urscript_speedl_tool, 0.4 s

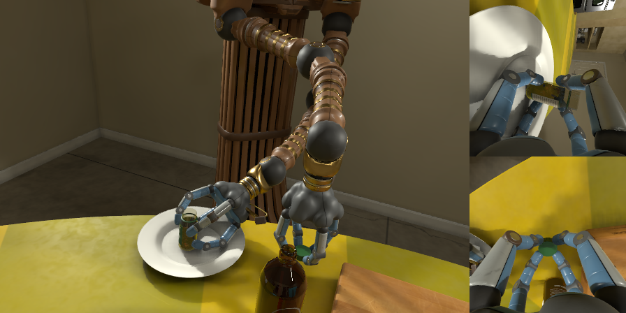R 199 556 640, 0 100 1, 23 1 -97, 34, tips 0 -26 178, 26 0 178, 0 28 179, -28 0 179. L -74 565 692, -74 34 -58, 25 -67 -70, 51, tips 0 36 177, 31 7 176, -5 -35 176, -37 -2 178. Camera 614, 3 45 89, 100 -7 0

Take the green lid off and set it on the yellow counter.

speedl(in_tool([0.000, 0.001, 0.090, 0.00, 0.00, 0.00]), a=5) # right
rq_move(230) # right
set_thumb([0.000, -0.009, 0.005]) # right
set_index([0.015, 0.000, 0.010]) # right
set_middle([0.002, 0.010, 0.006]) # right
set_ring([-0.010, -0.002, 0.005]) # right
speedl(in_tool([-0.001, 0.000, 0.000, 0.00, 0.00, 0.00]), a=5) # left
rq_move(208) # left
set_thumb([0.000, 0.000, 0.000]) # left
set_index([0.000, 0.000, 0.000]) # left
set_middle([0.000, 0.000, 0.000]) # left
set_ring([0.000, 0.000, 0.000]) # left
